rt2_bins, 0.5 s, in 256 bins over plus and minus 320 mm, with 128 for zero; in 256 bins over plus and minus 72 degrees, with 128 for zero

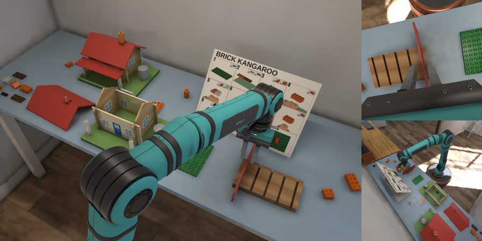R 683 -120 111, -34 -7 -94, -19 98 0, 26. Base. Camera 51 -311 977, 54 41 -74, 60 -80 0

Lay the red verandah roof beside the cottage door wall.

0 128 128 114 128 128 128 195 128 128 128
